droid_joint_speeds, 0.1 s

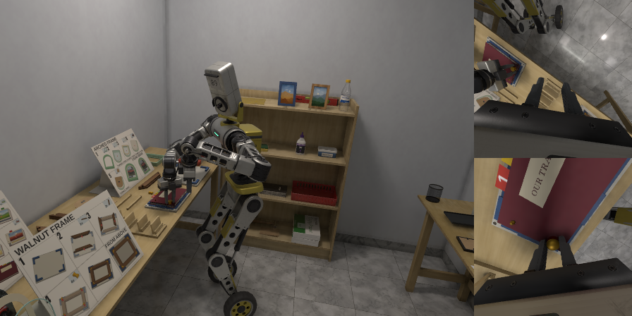R joints 59 -8 -74 78 -125 101 158, 381 113 47, 0 0 -100, -99 -17 0, 24. L joints 77 86 -60 110 110 -102 17, 338 368 237, -5 -26 -97, 19 95 -26, 36. Torso joints 401. Base. Camera 611 1634 846, -34 -88 -34, -94 34 6

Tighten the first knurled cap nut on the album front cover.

[-0.02, 0.00, -0.03, -0.04, -0.02, -0.04, -0.02, 1.00, 0.00, -0.01, 0.00, -0.02, 0.00, -0.01, -0.01, 0.67, -0.002, 0.000, 0.000, 0.00]
